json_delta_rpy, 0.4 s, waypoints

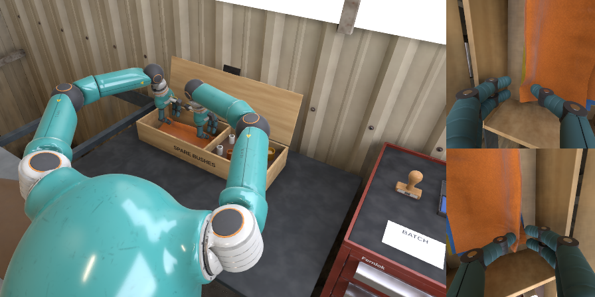R 657 56 60, 33 -6 -94, 92 -20 33, 14, tips 0 -16 145, 12 14 146, -12 16 146. L 701 237 62, 32 -7 -95, -93 20 -32, 29, tips 0 24 145, 12 -22 146, -12 -23 147. Base. Camera -282 -340 789, 74 26 -62, 35 -94 2

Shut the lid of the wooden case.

{"right": {"position": {"x": 5.0, "y": -2.0, "z": 0.4}, "rotation": {"roll": -1.0, "pitch": -2.8, "yaw": 0.0}, "grip": 0.10, "thumb": {"thumb_x": 0.0, "thumb_y": 0.3, "thumb_z": 0.2}, "index": {"index_x": 0.0, "index_y": 0.6, "index_z": 0.7}, "middle": {"middle_x": 0.0, "middle_y": -0.8, "middle_z": 0.7}}, "left": {"position": {"x": 0.0, "y": 0.0, "z": 0.1}, "grip": 0.24, "thumb": {"thumb_x": 0.0, "thumb_y": 0.5, "thumb_z": -0.2}, "index": {"index_x": 0.0, "index_y": 0.3, "index_z": 0.1}, "middle": {"middle_x": 0.0, "middle_y": 0.2, "middle_z": 0.2}}, "base": {"forward": -0.1, "left": 0.0, "turn_left": 0.0}}
